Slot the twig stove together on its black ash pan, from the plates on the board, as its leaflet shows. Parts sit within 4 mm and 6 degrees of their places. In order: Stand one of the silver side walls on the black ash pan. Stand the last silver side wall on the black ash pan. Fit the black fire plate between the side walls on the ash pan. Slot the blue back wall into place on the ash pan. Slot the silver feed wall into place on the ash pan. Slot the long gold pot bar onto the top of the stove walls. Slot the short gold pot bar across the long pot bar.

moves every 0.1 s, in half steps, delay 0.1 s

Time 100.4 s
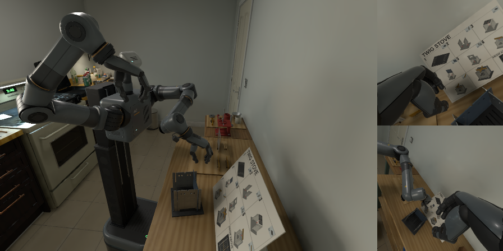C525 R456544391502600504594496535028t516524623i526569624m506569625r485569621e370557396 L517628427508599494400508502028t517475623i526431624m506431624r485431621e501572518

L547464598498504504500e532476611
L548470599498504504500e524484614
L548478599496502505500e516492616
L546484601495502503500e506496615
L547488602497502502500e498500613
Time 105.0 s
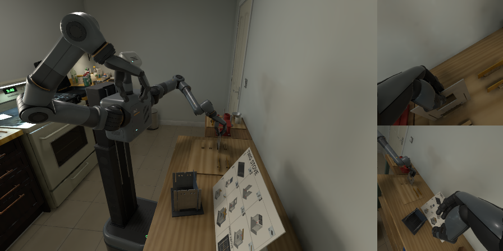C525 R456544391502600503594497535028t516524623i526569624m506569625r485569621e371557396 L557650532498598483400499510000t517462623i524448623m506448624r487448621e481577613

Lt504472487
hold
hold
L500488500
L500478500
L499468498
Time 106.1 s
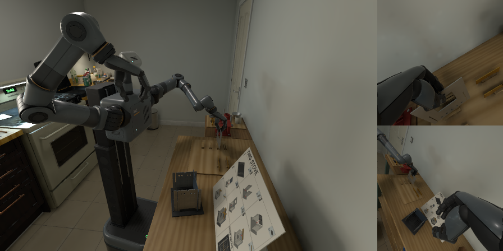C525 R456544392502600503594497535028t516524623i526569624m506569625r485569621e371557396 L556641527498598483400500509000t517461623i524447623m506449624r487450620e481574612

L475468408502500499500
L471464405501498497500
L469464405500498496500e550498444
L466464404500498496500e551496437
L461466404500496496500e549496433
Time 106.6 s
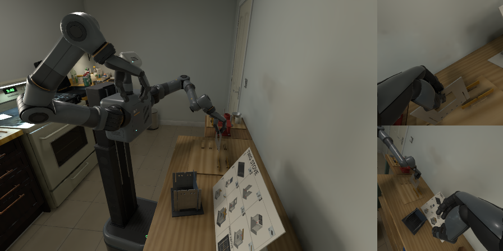C525 R456544391502600503594497535028t516524623i526569624m506569625r485569621e371557396 L550633504500599483400501509000t517460623i524447623m506449624r487450620e494574600

L458466406500496496500e545492427
L454466408500496496500e540490423
L453468409500496496500e535488418
L448470410500496496500e530486414
L447472411500496496500e524488408
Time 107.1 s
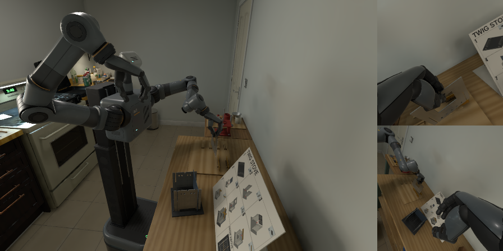C525 R456544391502600503594497535028t516524623i526569624m506569625r485569621e371557396 L538624479504599484400505505000t517460623i524447623m506449624r487450620e506572580

L443474413e518488405
L441476414501498497500e511486405
L440478415500496496500e503486400
L435482415500496496500e496488400
L434484416e488488402
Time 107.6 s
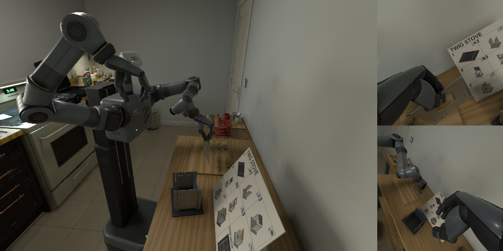C525 R456544391502600503594497535028t516524623i526569624m506569625r485569621e371557396 L523618455509598484400509501000t517460623i524447624m506449624r487450620e510569554

L434488416e482490404
L435492418e476494405
L433494419e469496409
L434496421t504473487i499515493m500511494e463500410
L435498422e459502415
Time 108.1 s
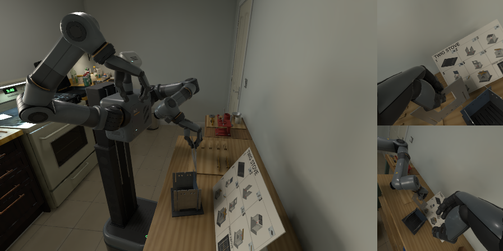C525 R456544391502600503594497535028t516524623i526569624m506569625r485569621e371557396 L506616432510598485401510501000t517460623i524447624m506449624r487450620e504567527

L440502431497500499500e456502423
L448504440e458502437
L460506452
L468506463
L479506477
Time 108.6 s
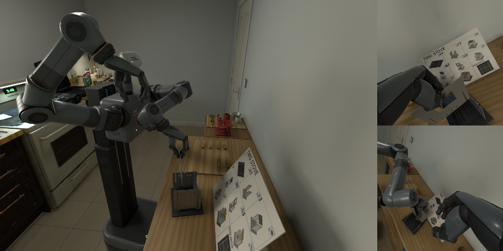C525 R456544391502600503594497535028t516524623i526569624m506569625r485569621e371557396 L491617414510598484401510500000t517460623i524447624m506449624r487450620e493568508

L490504487
L495502496
hold
hold
hold
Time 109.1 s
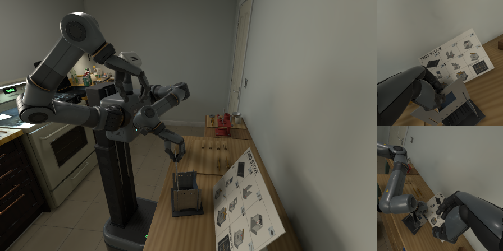C525 R456544391502600504594497535028t516524623i526569624m506569625r485569621e371557396 L488618411510598484401510500000t517460623i524447624m506449624r487450620e490569505

L500500496499500503500
L500500493
L500502493499500503500
L499506498
L498514501
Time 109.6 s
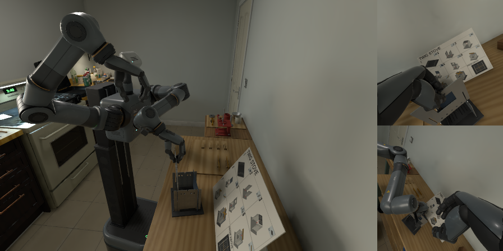C525 R456544391502600504594497535028t516524623i526569624m506569625r485569621e371557396 L488619409508598483400509500000t517460623i524447624m506449624r487450620e490569504

L501526502m500512493r500501500
L501542502
L500554500
L498556501e500518496
L498550501
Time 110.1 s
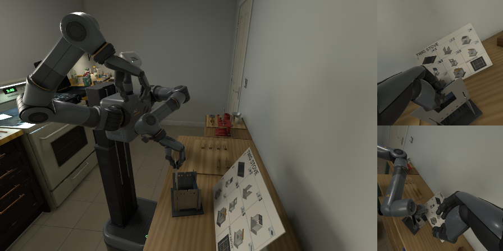C525 R456544391502600503594497535028t516524623i526569624m506569625r485569621e371557396 L488630409508598483400508500000t517460623i524447624m506449624r487450620e490575503

L498538501
L501530502r500503499
L504532502499500505500
L505538501499500510500
L504536502499500510500
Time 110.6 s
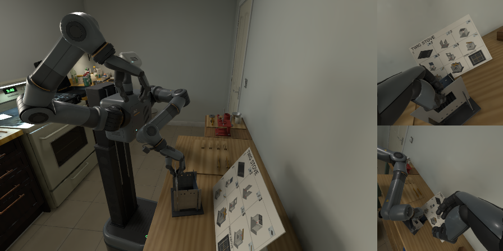C525 R456544391502600504594497535028t516524623i526569624m506569625r485569621e371557396 L488639410507598483400507500000t517460623i524447624m506449624r487451620e491578503

L498532501499500503500e498500497
L496528500500500496500e487480489
L496526500500500493500e485488486
L496522500501500495500e490500492
L497514499501500495500e493508492
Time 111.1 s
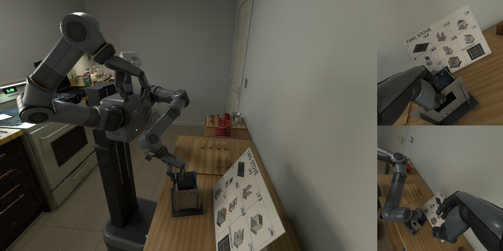C525 R456545391502600503594497535028t516524623i526569624m506569625r485569621e371557396 L488648410506598483400506500000t517460623i524447624m506449624r487451621e490579502

L498512501e493504492
L499508503e497506495
Le499500498
L498498501
hold
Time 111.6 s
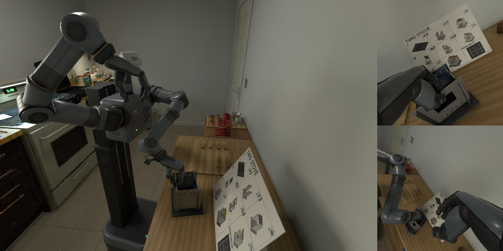C525 R456544391502600503594497535028t516524623i526569624m506569625r485569621e371557396 L488651410508598483400508500000t517460623i524447624m506449624r487451621e488580500

hold
Lt502486495i499508497m500506497r500501500
L500496500t500499500i500501500m500501500r500501500
Lt500501500i500499500m500499500r500499500
L498494501t500501500i500498500m500498500r500498500
L498490501t500501499i500498499m500498499r500497500
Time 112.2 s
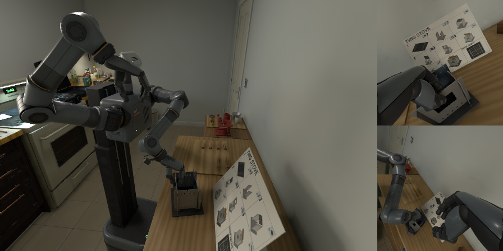C525 R456544391502600504594497535028t516524623i526569624m506569625r485569621e371557396 L488651410508598483400508500000t517463623i524445624m506447625r487449621e488580500

L498486501t500502499i500498499m500497499r500497500
L500476500t500509500i501490500m500489500r499487500
L501466502t500512501i501487501m500487500r498482501
L502460503m500488501r499486500e501470506
L505458509e503466510
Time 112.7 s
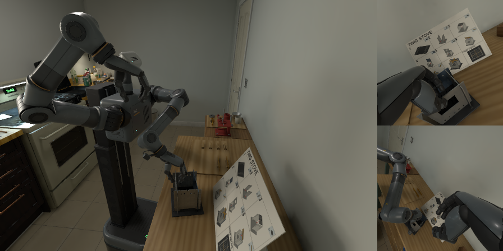C525 R456544391502600504594497535028t516524623i526569624m506569625r485569621e371557396 L487645410508598483400508501020t517472623i525434624m506436624r486435622e489577501

L516458523e516468523
L530460538503502501500r500499500e529470541
L547456556505502504500m500499500e539468558
L558456570508502505500e545470571
L568460578509504504500e545470583
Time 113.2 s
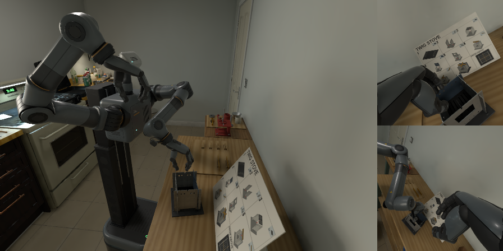C525 R456544391502600504594496535028t516524623i526569624m506569625r485569621e371557396 L495633419507599485400507502028t517475624i526431624m506431625r485431621e495569510

L570468582509504504500e540474586
L573478582509504504500e534480587
L574488581509504504500
L576502580509504504500
L578514579509504504500
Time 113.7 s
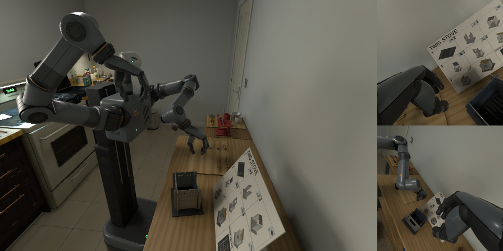C525 R456544391503600504594496535028t516524623i526569624m506569625r485569621e371557396 L515627441503600493400503506028t517475624i526431624m506431625r485431621e505563533

L577528578509504504500e515508572
L573538575508502502500e511510568
L569548573505502501500e509520562
L564556569e507526559
L561566566e506528552
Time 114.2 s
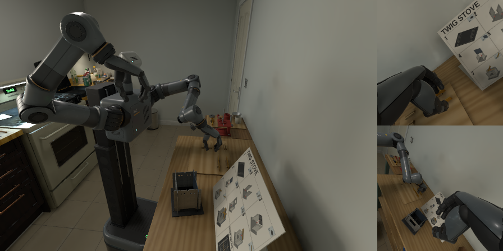C525 R456544391502600504594496535028t516524623i526569624m506569625r485569621e371557396 L534637462500600499400500509028t517475624i526431624m506431625r485431621e509566553

L556572562502500499500
L546572554
L535570542500500500500
L524562528
L515550517
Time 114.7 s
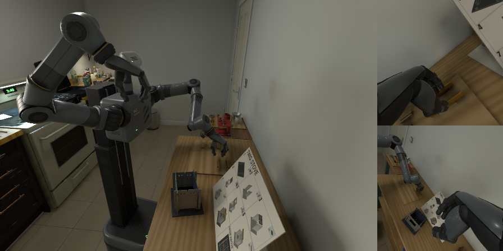C525 R456544392502600503594497535028t516524623i526569624m506569625r485569621e371557396 L547655476500600500400500510028t517475624i526431624m506431625r485431621e510575564

L507536508e502514496
L501522502
L500508500
hold
L500500500
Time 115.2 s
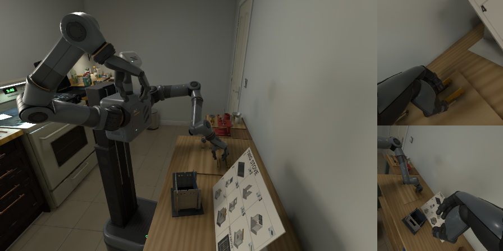C525 R456544391502600503594497535028t516524623i526569624m506569625r485569621e370557396 L548662477500600500400500509028t517475624i526431624m506431625r485431621e511579564

hold
Lt500497500i500502500m500503500r500503500
L500508500t500495500i500504500m500505500r500505500
L501520502t500495500m500505500r500505500
L503532501t500496500i500504500m500505500r500505500
L503538501t500496500i500504500m500505500r500505500
L503530501t500496500i500504500m500505500r500505500
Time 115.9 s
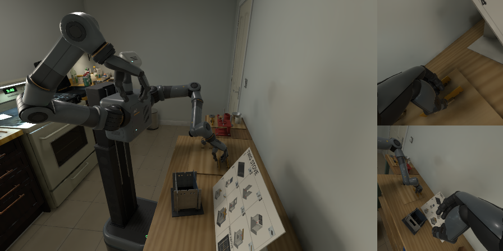C525 R456544391502600503594497535028t516524623i526569624m506569625r485569621e370557396 L549667477500600500400500509017t517470624i525435624m506437625r486437621e511583563

L500520500t500496500i500504500m500505500r500505500
L500508500502498499500t500496500i500504500m500505500r500505500
Lt500496500i500504500m500505500r500505500
L500500500500500500500t500496500i500505500m500505500r501506500
Lt500495500i500505500m500505500
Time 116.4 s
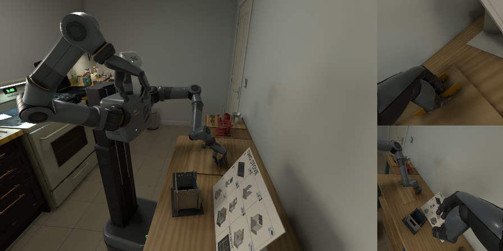C525 R456544391502600503594497535028t516524623i526569624m506569625r485569621e370557396 L549671478500600501400500509006t517465624i525441625m506444625r487444621e512585562

Lt500495500i500505500
Lt499500500i500505500m500501500
Lt501489496i500505498m500504498r500503499
Lt503477490i499510495m500508496r500505498
Lt505468484i499515492m500510494r500506497
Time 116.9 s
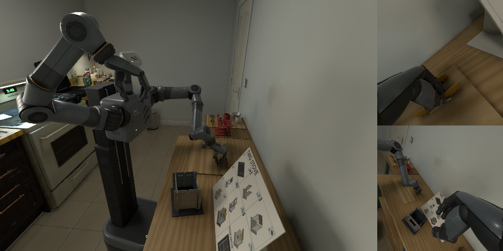C525 R456544391502600503594497535028t516524623i526569624m506569625r485569621e370557396 L549671477500600500400500509000t517463624i524447625m506447625r487447622e512585562

Lm500510494
Lm500511494
hold
L500498500
L500490500
L500480500
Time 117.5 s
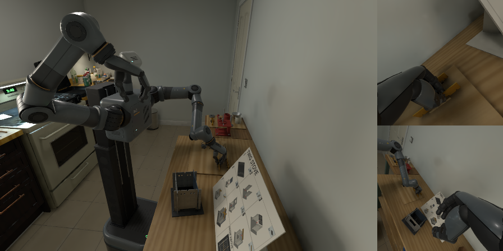C525 R456544391502600503594497535028t516524623i526569624m506569625r485569621e370557396 L549671477500600500400500509000t517460623i524448624m506447625r487448621e512585563

L500460500e498474504
L500442500e496462505
L497430499e494460513
L498428501i499517492r500503499e492460514
L500438500
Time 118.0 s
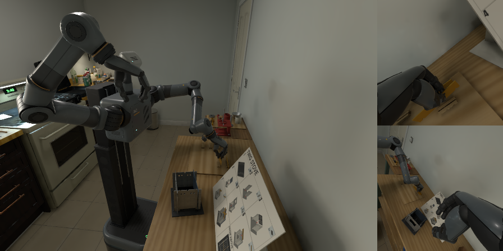C525 R456544391502600504594497535028t516524623i526569624m506569625r485569621e371557396 L549658477500600500400500509000t517459623i524446624m506448625r487450620e511578565

L500450500
L500468500
L500480500
L500490500
hold
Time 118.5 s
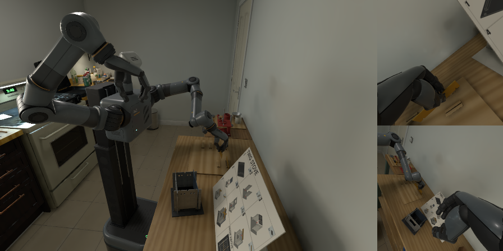C525 R456544391502600503594497535028t516524623i526569624m506569625r485569621e371557396 L549648477500600500400500509000t517459623i524446624m506448625r487450621e509572567

hold
hold
B498500495
B493500481
B486500463
R490498499 L493496497 B483501451
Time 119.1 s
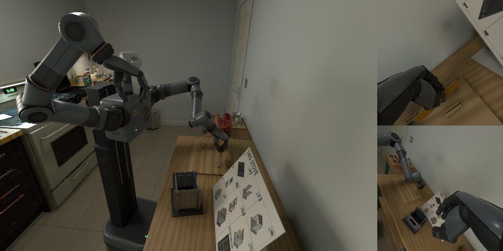C525 R454545391502600503594497533028t516524623i526569624m506569625r485569621e368557397 L548648475500600500401500511000t517459623i524446624m506448625r487450621e509572565

R485498498 B484501454
B489500471
L505502504
R519500505499500503500
hold
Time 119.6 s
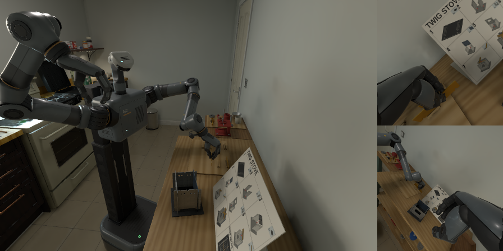C525 R428544387504600503598496521028t516524623i526569624m506569625r485569621e347557405 L534647459501600501403501524000t517459623i524446624m506448625r487450621e509572553

L503502501
hold
hold
hold
hold
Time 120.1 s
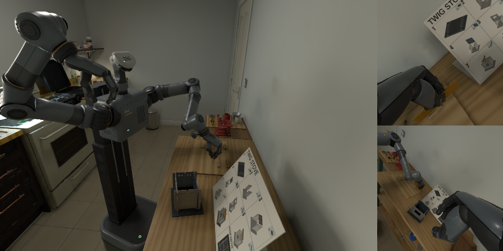C525 R432544388503600503598497522028t516524623i526569624m506569625r485569621e349557404 L535648460500600500403500523000t517459623i524446624m506448625r487450621e509572554

hold
hold
L493494492
L488490484
L483488471499498498500
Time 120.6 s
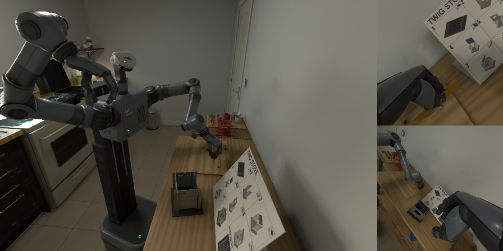C525 R432544388502600503598497522028t516524623i526569624m506569625r485569621e349557404 L536648460500600500403500523000t517459623i524446624m506448625r487450621e509572554

L476488456499494498500
L464486435501492497500
L455482422500490496500e489496411
L450478413500488496500e481494406
L449474411500488496500e474496402
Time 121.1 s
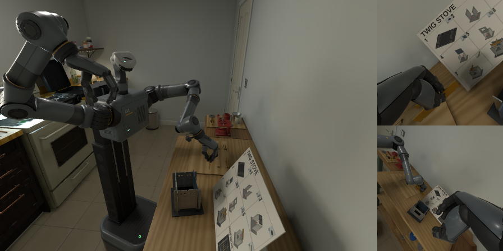C525 R432544388502600503598497521028t516524623i526569624m506569625r485569621e349557404 L528644446502600500401502517000t517459623i524446624m506448625r487450621e508572539

L450470413500488496500e468498407
L450466416499488494500e461500407
L444474422500488496500e454502411
L439482425500488496500e447502415
L439494434
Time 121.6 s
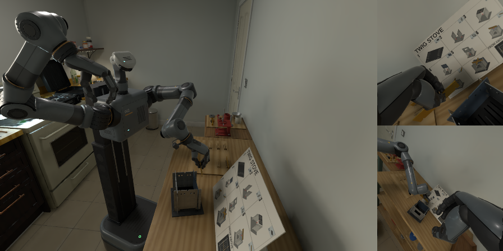C525 R432544388502600503598497521028t516524623i526569624m506569625r485569621e349557404 L514637423506600501400506506000t517459623i524446624m506448625r487450621e499571514

L445502444499496498500
L458508457
L470508469
L480508479
L488506488
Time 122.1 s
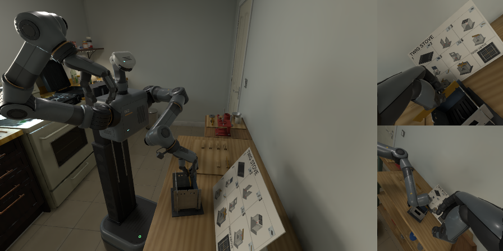C525 R432544388502600503598497521028t516524623i526569624m506569625r485569621e348557404 L501637409508600501400508501000t517459623i524446624m506448625r487450621e487575499

L497504495
hold
hold
hold
hold
L497510499501498502500t504472486m500511494
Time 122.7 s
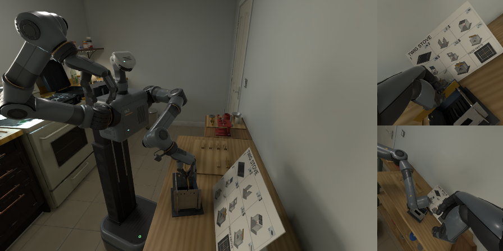C525 R432544388502600503598497521028t516524623i526569624m506569625r485569621e348557404 L500639407508600501400508501000t517459623i524446624m506448625r487450621e486576497

L496522498
L496524498503498501500
L499518498
L500516500
L501514502
